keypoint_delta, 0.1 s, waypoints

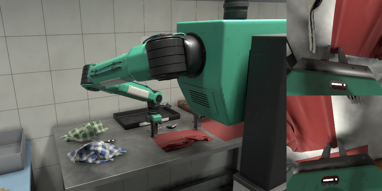R 295 554 1281, 0 100 -1, -29 1 96, 26. L 46 553 1201, 0 100 0, 30 0 -95, 26. Base. Camera 567, -1 27 96, 100 3 0

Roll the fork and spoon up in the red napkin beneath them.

R500502498 L500501500
